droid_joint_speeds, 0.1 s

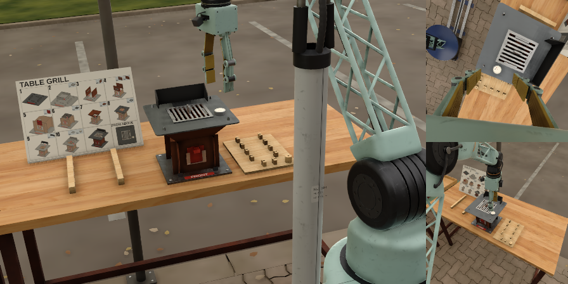R joints -9 32 89 1 59 -97, 825 125 296, 0 1 -100, 97 26 0, 99. Torso joints 150. Camera -765 568 852, 88 -23 -42, -27 -96 -5

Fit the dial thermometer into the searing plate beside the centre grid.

done
